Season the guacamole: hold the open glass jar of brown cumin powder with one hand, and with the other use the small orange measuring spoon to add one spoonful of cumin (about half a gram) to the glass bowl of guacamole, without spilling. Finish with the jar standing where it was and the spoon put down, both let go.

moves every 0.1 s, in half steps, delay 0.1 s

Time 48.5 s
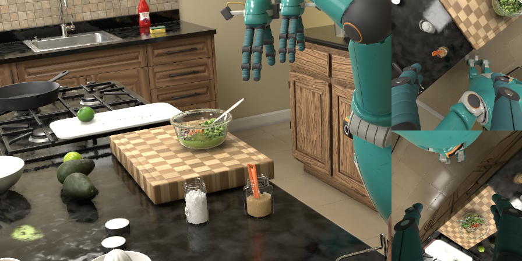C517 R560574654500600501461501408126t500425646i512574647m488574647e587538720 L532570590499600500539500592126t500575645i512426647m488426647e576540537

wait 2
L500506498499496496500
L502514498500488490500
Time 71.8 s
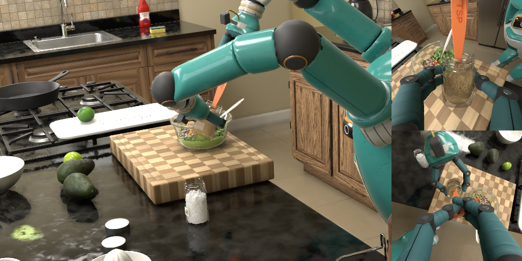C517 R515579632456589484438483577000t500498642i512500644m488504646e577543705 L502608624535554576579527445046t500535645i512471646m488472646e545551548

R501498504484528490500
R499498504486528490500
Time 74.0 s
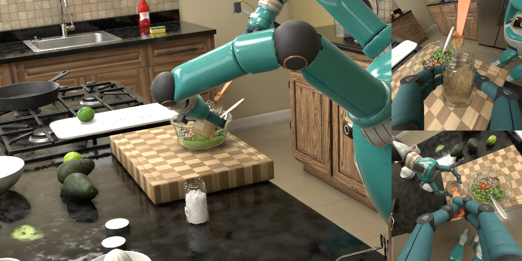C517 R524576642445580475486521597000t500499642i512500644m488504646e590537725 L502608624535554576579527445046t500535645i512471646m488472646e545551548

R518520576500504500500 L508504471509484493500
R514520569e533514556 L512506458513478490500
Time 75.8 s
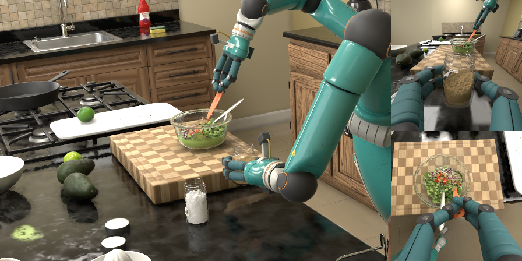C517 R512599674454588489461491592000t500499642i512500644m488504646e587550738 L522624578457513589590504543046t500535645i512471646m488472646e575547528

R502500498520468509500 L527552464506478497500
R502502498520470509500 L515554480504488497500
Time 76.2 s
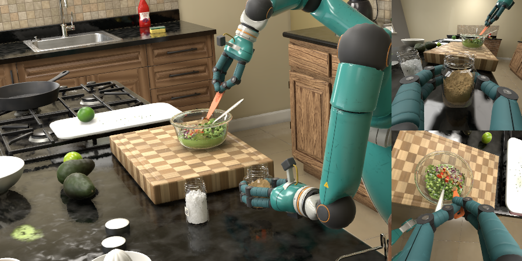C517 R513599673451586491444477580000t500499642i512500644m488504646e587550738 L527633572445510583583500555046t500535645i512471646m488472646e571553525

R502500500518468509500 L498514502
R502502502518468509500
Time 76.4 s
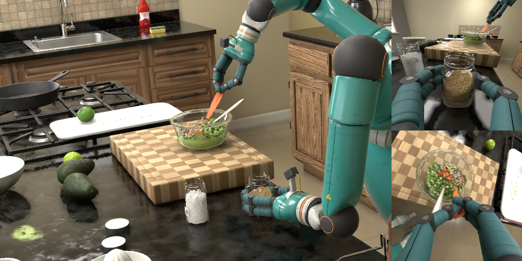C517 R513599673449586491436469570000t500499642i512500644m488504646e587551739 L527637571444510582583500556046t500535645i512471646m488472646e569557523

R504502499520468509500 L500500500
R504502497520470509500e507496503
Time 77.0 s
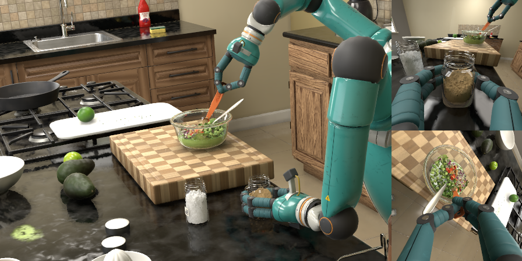C517 R514600673444582490421450535000t500499642i512500644m488504646e588551740 L527637571444510582583500556046t500535645i512471646m488471646e569557523

R504502499518468509500
R504502499520468509500
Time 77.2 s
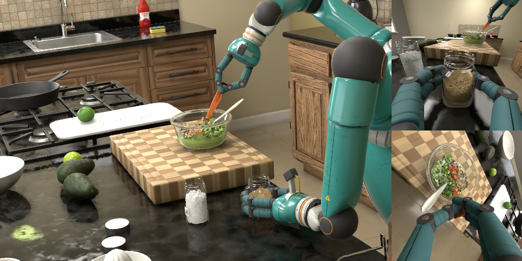C517 R514600673442581489419445522000t500499642i512500644m488504646e589552742 L527637571444510582583500556046t500535645i512471646m488471646e569557523

R502500500520470509500e507498505
R502502500520470509500
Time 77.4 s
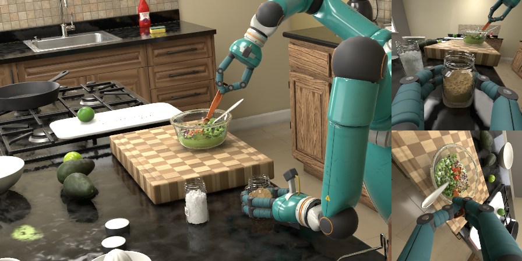C517 R514600673441580488419441508000t500499642i512500644m488504646e589552743 L527637571444510582583500556046t500535645i512471646m488471646e569557523

R502502502520468509500
R502502502519468507500
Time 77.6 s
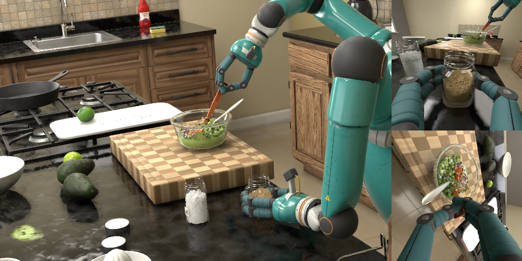C517 R514600673439578487421438495000t500499642i512500644m488504646e590552743 L527637571444510582583500556046t500535645i512471646m488471646e569557523

R502500502518468509500
R502502502518468509500
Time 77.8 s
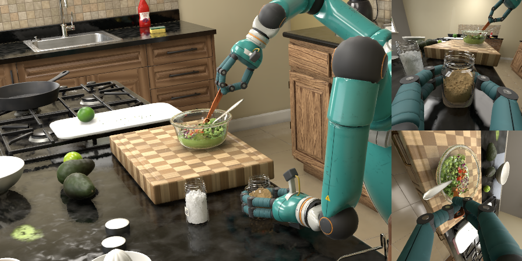C517 R515600673439578485426437477000t500499642i512500644m488504646e591553745 L527637571444510582583500556046t500535645i512471646m488472646e569557523

R503502504520470509500
R500502502520470509500
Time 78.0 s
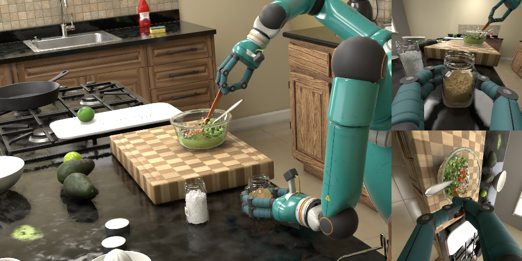C517 R515600673438577483430436467000t500499642i512500644m488504646e591554746 L527637571444510582583500556046t500535645i512471646m488471646e569557523

R500502500520468509500e507500507
R502502502520470509500
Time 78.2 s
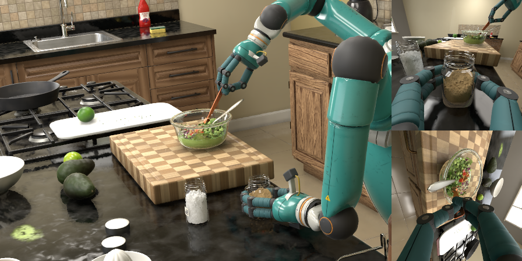C517 R515601673437576482437437455000t500499642i512500644m488504646e591555747 L527637571444510582583500556046t500535645i512471646m488471646e569557523

R502500502517472507500
R500502502513478506500
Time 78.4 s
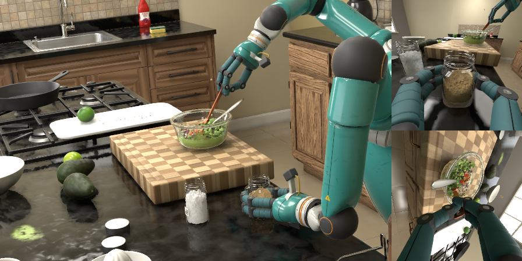C517 R515601673437575480447439441000t500499642i512500644m488504646e593555748 L527637571444510582583500556046t500535645i512471646m488471646e569557523

R500500502507488503500
hold
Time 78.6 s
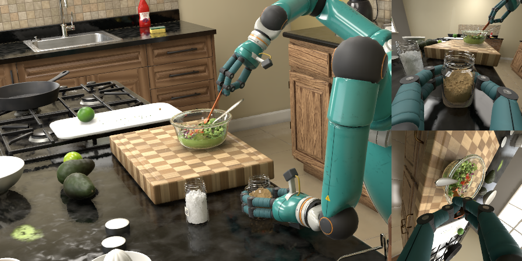C517 R515601673437575478452441436000t500499642i512500644m488504646e593555749 L527637571444510582583500556046t500535645i512471646m488471646e569557523

R500500500
hold
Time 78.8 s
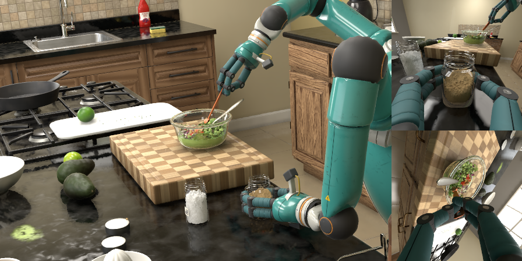C517 R515601673437575478453441434000t500499642i512500644m488504646e593555749 L527637571444510582583500556046t500535645i512471646m488471646e569557523

hold
R500484500496508499500 Lt500482496i500515497m500515497
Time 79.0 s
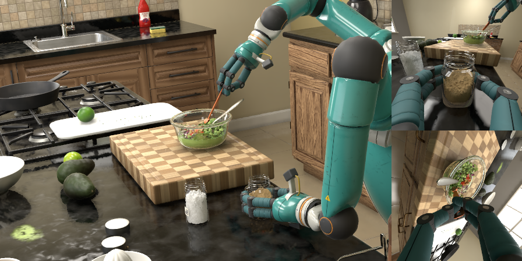C517 R515601673437575478453441434000t500499642i512500644m488504646e593555749 L527637571444510582583500556046t500535645i512471646m488471646e569557523

R500466498489516496500 Lt500501500i500501500m500501500
R498450498485524492500 Lt500502500i500499500m500499500
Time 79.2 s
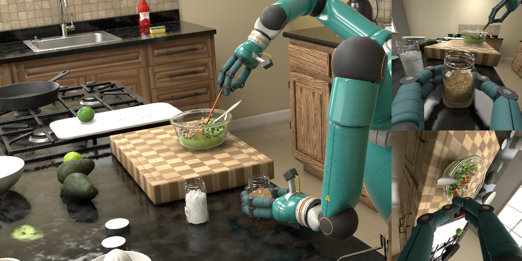C517 R515600674437575478451440436000t500499642i512500644m488504646e593555749 L527637571444510582583500556047t500535645i512471646m488471646e569557523

R498444498482528491500 Lt500502500i500498500m500498500
R494448503479530493500e508476485 Lt500502500i500497500m500497500
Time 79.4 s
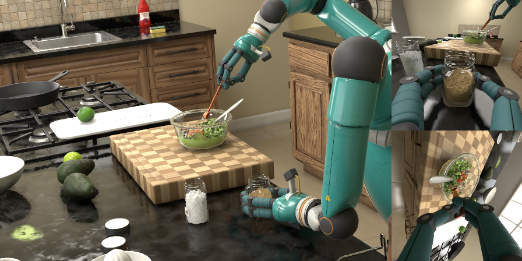C517 R515593673438575480442438447000t500499642i512500644m488504646e593552747 L527637571444510582583500556051t500538645i512470647m488470647e569557523

R489460510477528493500 Lt500507500i500490500m500489500
R481480519473526496500 Lt500517500i500482500m500482500
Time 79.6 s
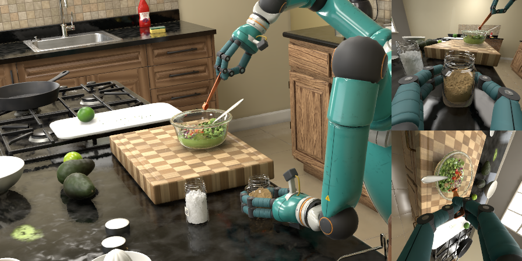C517 R515589673437576481437436456000t500499642i512500644m488504646e594550746 L527637571444510582583500556053t500538645i512469647m488469647e569557523

R474496526471524496500 L502498500t500522501i500476500m500476500
R472506530469522499500 L507496491t500515500
